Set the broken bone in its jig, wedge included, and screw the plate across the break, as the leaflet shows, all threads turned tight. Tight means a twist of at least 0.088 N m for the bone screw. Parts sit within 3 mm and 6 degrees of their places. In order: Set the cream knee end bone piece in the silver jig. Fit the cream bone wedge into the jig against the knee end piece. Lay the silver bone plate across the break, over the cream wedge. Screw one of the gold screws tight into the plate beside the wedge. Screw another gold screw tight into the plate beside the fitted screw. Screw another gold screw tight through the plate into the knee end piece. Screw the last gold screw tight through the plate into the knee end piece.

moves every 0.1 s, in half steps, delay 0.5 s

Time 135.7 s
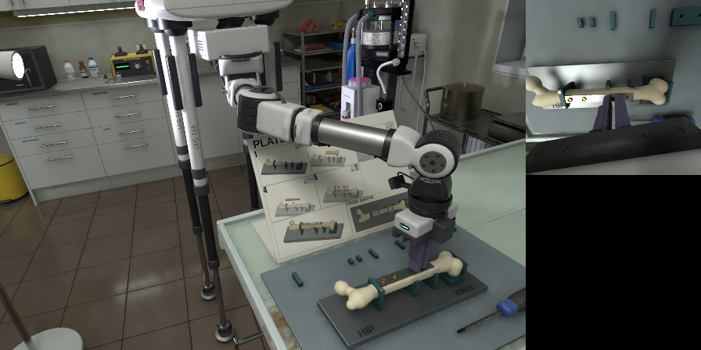C526 R564621377500600501588500548007e493556433

R500502500498612500500
R500502500498612500500
R500502500500612500500
R500502500500614500500
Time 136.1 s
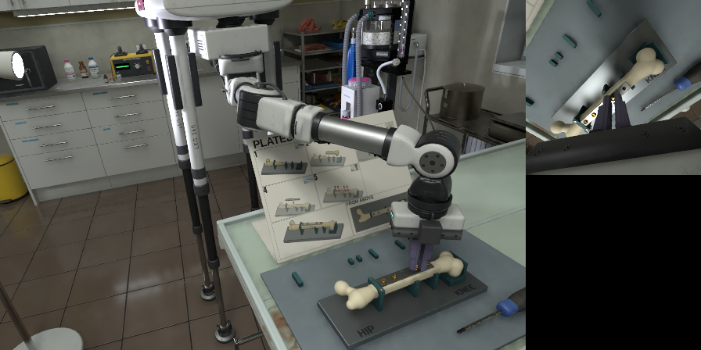C526 R563621377500600501596501471007e494554433

R500502500498614500500
R500502500498612500500
R500502500500612500500
R500502498500614500500
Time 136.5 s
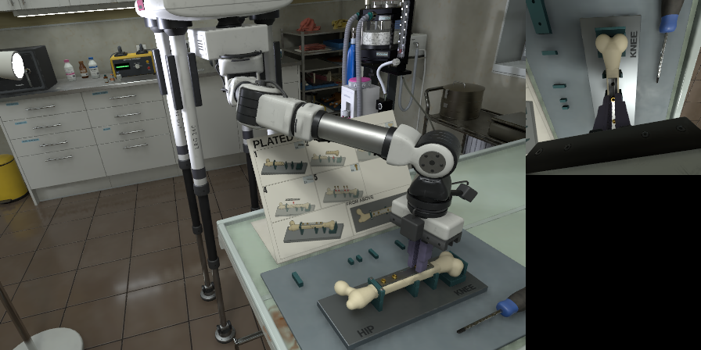C526 R563621377500600501543501410007e494552433

R500502498498614500500
R500502498498612502500
R500502500500612500500
R500502500500614500500e507484503
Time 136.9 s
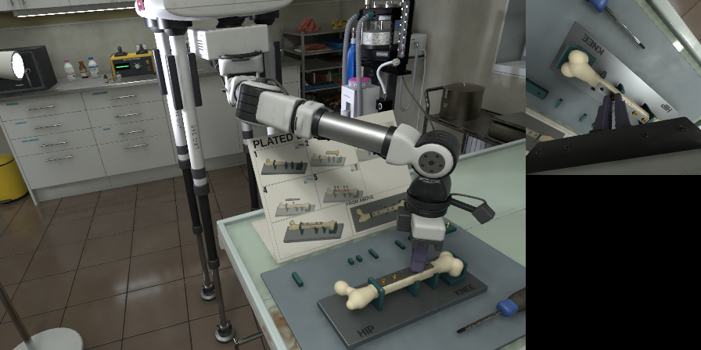C526 R563621378500600501462501408007e494551433

R500502498498614500500
R500502498498614502500
R498502498500612502500
R498502498500612500500
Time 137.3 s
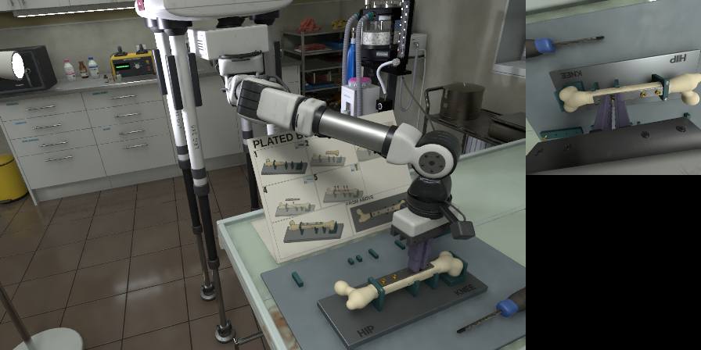C526 R563621377499600501406500467007e495550434

R498502498498614500500
R498502500498614502500
R498502500500612502500
R498502500500606500510
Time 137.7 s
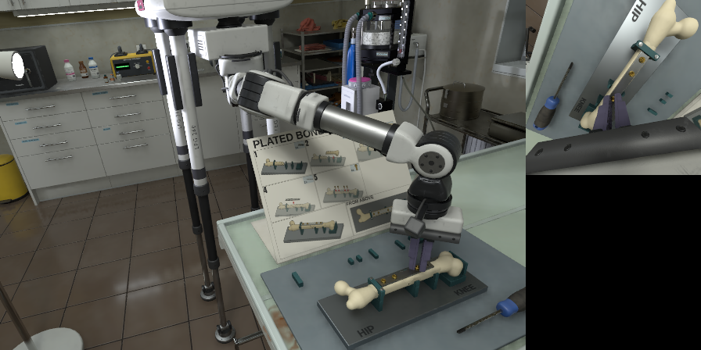C526 R564622377500600501418499557007e496546434

R498502500500568500506
hold
hold
R500500500
